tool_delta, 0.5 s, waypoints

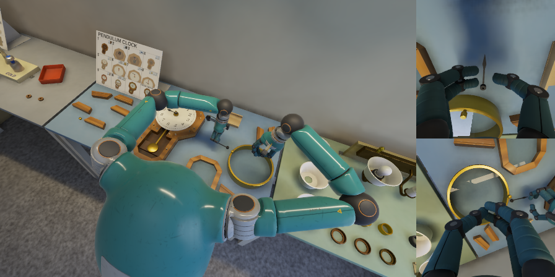R 272 718 428, -18 98 9, -79 -20 58, 0, tips 0 -4 145, 12 6 146, -12 4 147. L 118 858 603, -1 100 1, 50 -1 86, 21, tips 0 20 130, 12 -19 131, -12 -18 131. Base. Camera 907, 6 82 57, 100 -7 0

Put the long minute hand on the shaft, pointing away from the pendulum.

R517391467523501452500t500502500i500500499m500498499 L433497507500500506501t500500500i500501500m500501500 B500500500
